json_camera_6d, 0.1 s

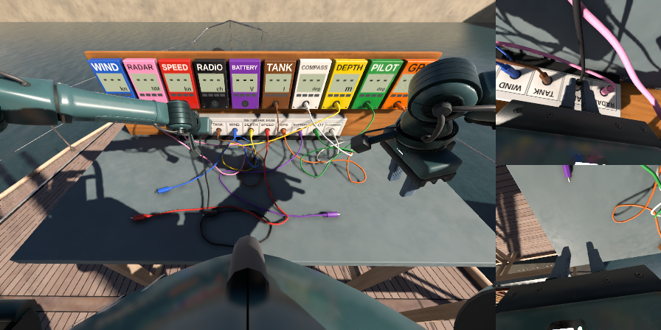R 319 38 375, 34 64 69, -6 -72 69, 31. L -169 -117 647, 0 1 100, -100 -1 0, 12. Base. Head 0 46. Camera 440, 0 -70 -72
{"right": {"position": [0.319, 0.038, 0.375], "rotation": [-0.938, 0.275, 0.211, -0.055, -0.720, 0.692], "gripper": 0.031}, "left": {"position": [-0.169, -0.117, 0.647], "rotation": [-0.008, 1.000, -0.009, -1.000, -0.008, 0.004], "gripper": 0.012}, "base": [0.000, 0.000, 0.000], "head": [0.000, 0.801]}

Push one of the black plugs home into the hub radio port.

{"right": {"position": [0.319, 0.037, 0.377], "rotation": [-0.938, 0.275, 0.211, -0.055, -0.719, 0.693], "gripper": 0.031}, "left": {"position": [-0.169, -0.125, 0.652], "rotation": [-0.007, 1.000, 0.010, -1.000, -0.007, 0.003], "gripper": 0.000}, "base": [0.000, 0.000, 0.000], "head": [-0.001, 0.801]}
